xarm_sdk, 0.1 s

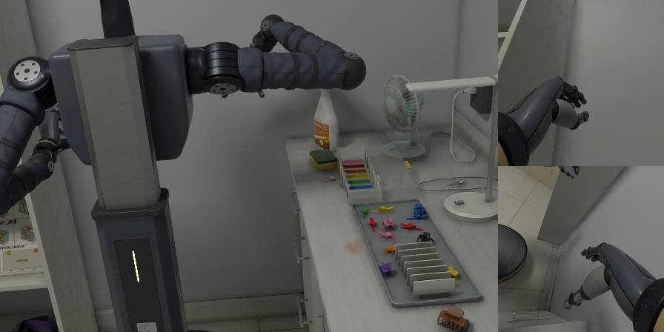R 420 -261 242, 0 0 -100, 29 96 0, 96, tips 15 -12 123, 21 106 124, 4 106 125, -13 107 122, -28 104 102. L 355 242 231, 89 -43 -13, -32 -40 -86, 15, tips 15 -32 124, 21 -62 125, 4 -62 125, -13 -62 121, -28 -64 109. Base. Camera -1332 -308 753, 92 3 -39, -1 -100 -8
right.set_servo_cartesian([420.3, -260.5, 241.7, -179.7, -0.2, 162.9])
right.set_gripper_position(850)
right.move_thumb(15.0, -12.0, 123.1)
right.move_index(21.1, 105.7, 124.2)
right.move_middle(4.0, 106.2, 125.3)
right.move_ring(-12.5, 106.7, 121.6)
right.move_little(-28.1, 104.4, 102.2)
left.set_servo_cartesian([354.7, 241.7, 231.0, -98.9, -29.9, -111.3])
left.set_gripper_position(130)
left.move_thumb(14.6, -31.9, 123.8)
left.move_index(21.4, -61.5, 125.3)
left.move_middle(3.6, -61.7, 125.2)
left.move_ring(-12.6, -62.2, 121.2)
left.move_little(-27.6, -63.6, 109.4)
base.move(0.0, 0.0, 0.0)

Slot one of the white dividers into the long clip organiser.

right.set_servo_cartesian([419.6, -261.2, 242.0, -179.8, -0.1, 162.8])
left.set_servo_cartesian([354.1, 241.3, 231.4, -98.9, -29.8, -111.3])
left.move_thumb(15.2, -31.6, 124.1)
left.move_middle(3.7, -61.8, 125.2)
left.move_little(-27.5, -63.6, 109.4)
base.move(6.1, -0.2, -3.7)
